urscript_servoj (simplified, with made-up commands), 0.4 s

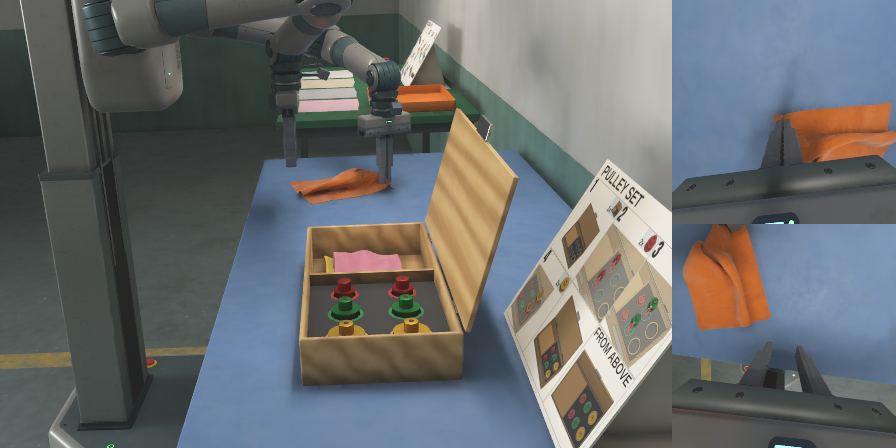R joints 101 16 -117 131 -98 66 -66, 392 -38 928, 0 0 -100, 2 -100 0, 44. L joints 74 26 -93 91 76 -80 3, 619 105 832, -1 0 -100, -90 -44 1, 2. Torso joints 753. Base. Camera 518 -1786 1379, -1 94 -33, 100 0 -4
right: servoj([1.7587, 0.2784, -2.0335, 2.2926, -1.7121, 1.1438, -1.1544])
right: rq_move(168)
left: servoj([1.2995, 0.4477, -1.6304, 1.5810, 1.3225, -1.3988, 0.0490])
left: rq_move(250)
set_torso([0.753])
set_base([0.000, 0.000, 0.0000])

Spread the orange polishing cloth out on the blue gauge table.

left: servoj([1.3120, 0.3940, -1.6288, 1.4451, 1.3486, -1.3807, -0.2043])
left: rq_move(255)
set_base([0.000, 0.000, 0.0003])
